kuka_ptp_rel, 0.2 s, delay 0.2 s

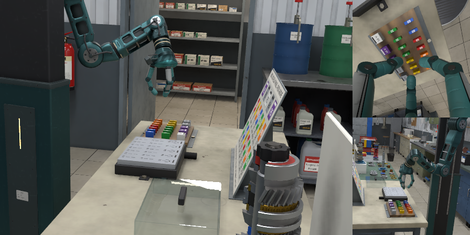R joints 59 10 113 -41 -106 -121, 201 -334 174, 0 0 -100, 71 70 0, 35, tips 0 -26 152, 22 13 153, -22 13 152. Torso joints 812. Base. Camera -1278 -896 480, 92 31 -25, 33 -94 5

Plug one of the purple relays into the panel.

PTP_REL {A1 2.75, A2 4.57, A3 -8.40, A4 1.15, A5 3.79, A6 1.40}
GRIP(34.8)
